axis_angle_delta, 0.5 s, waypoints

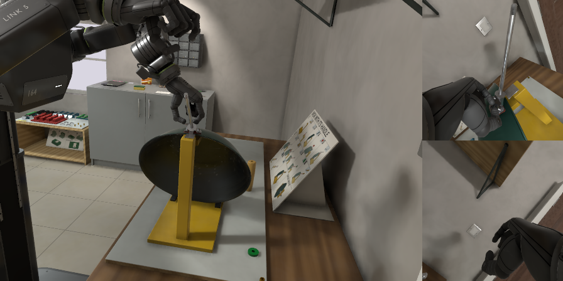R 601 -283 508, 64 0 -77, 77 0 64, 10, tips 14 23 90, 14 56 92, 5 36 62, -9 34 55, -18 33 50. L 573 -101 313, 4 0 -100, -100 -1 -4, 2, tips 14 -28 91, 15 -48 92, 6 -37 57, -8 -35 50, -18 -34 45. Base. Camera 728 -833 538, -12 94 -33, 98 15 8

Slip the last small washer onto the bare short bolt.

right position: 0.0 0.0 0.0; rotation: -0.99 0.07 0.12 0.1; thumb: 0.0 0.0 0.0; index: 0.0 0.0 0.0; middle: 0.0 0.0 -0.1; ring: 0.0 0.0 0.0; little: 0.0 0.0 -0.1
left position: 0.1 0.1 -0.8; rotation: 0.01 0.40 -0.92 0.2; gripper: 0.0; thumb: 0.0 -0.4 -0.2; index: 0.1 0.4 -0.2; middle: 0.0 0.0 0.0; little: 0.0 0.0 0.0
